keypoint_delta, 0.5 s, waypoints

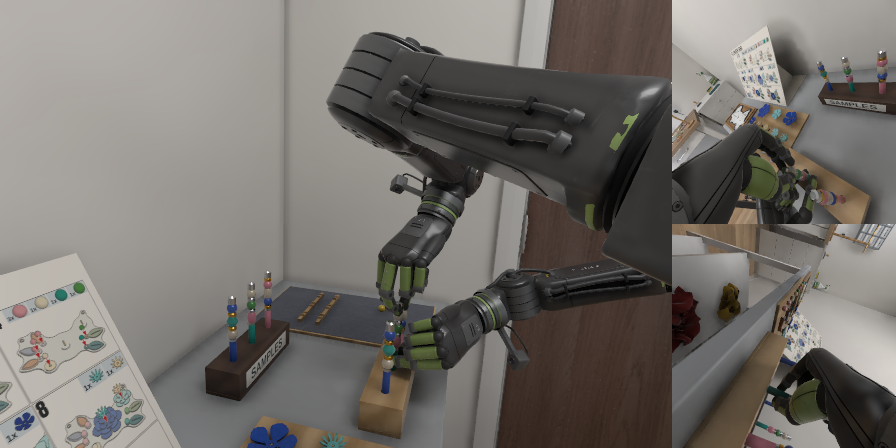R 104 334 585, -89 37 27, -29 0 -96, 0, tips 16 36 124, 16 55 125, 7 45 63, -10 43 56, -22 42 51. L 104 249 590, 0 100 -1, 74 1 67, 7, tips 15 -35 124, 24 -56 126, 7 -58 125, -10 -40 66, -22 -39 59. Base. Camera 404, 1 21 98, 100 -3 0

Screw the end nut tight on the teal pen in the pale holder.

R501500500t503522491i505477488m500500500r500500500l500500500 L500500500495500495505500505t501486496i498507497m499507497r500500497l501500497 B500500500
